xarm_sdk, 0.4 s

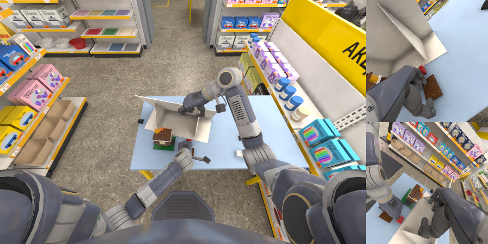R 463 -38 1023, 0 0 -100, 8 100 0, 24, tips 17 20 106, 16 74 108, 6 44 74, -10 40 66, -22 39 59. L 388 -29 764, 1 0 -100, -99 10 -1, 24, tips 16 -15 107, 18 -64 108, 6 -43 74, -10 -40 66, -21 -39 59. Base. Head 0 56. Camera 104 0 1512, 56 0 -83, 0 -100 0
right.set_servo_cartesian([463.1, -38.5, 1023.3, 179.9, 0.2, 175.7])
right.set_gripper_position(216)
right.move_thumb(16.6, 19.7, 106.4)
right.move_index(16.3, 74.4, 107.6)
right.move_middle(6.5, 43.8, 74.1)
right.move_ring(-9.8, 40.3, 65.5)
right.move_little(-21.5, 39.4, 59.2)
left.set_servo_cartesian([388.2, -29.3, 763.9, -179.4, 0.0, -96.0])
left.set_gripper_position(209)
left.move_thumb(15.6, -15.0, 107.3)
left.move_index(17.9, -63.8, 107.8)
left.move_middle(6.0, -43.3, 74.2)
left.move_ring(-9.8, -40.4, 65.9)
left.move_little(-20.9, -39.0, 59.2)
base.move(0.0, 0.0, 0.0)
head.move(0.1, 56.0)

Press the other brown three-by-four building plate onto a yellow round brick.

right.set_servo_cartesian([463.2, -38.5, 1023.2, 179.9, 0.2, 175.7])
right.set_gripper_position(218)
right.move_thumb(16.6, 19.6, 106.4)
right.move_index(16.1, 74.5, 107.6)
right.move_middle(6.5, 43.8, 74.2)
right.move_ring(-9.8, 40.3, 65.6)
right.move_little(-21.3, 39.4, 58.9)
left.set_servo_cartesian([387.9, -29.4, 764.4, -179.7, 0.0, -96.1])
left.set_gripper_position(292)
left.move_thumb(14.6, -14.0, 109.3)
left.move_index(14.9, -80.8, 109.8)
left.move_middle(6.0, -43.4, 74.4)
left.move_ring(-9.8, -40.4, 66.0)
left.move_little(-21.4, -39.1, 58.7)
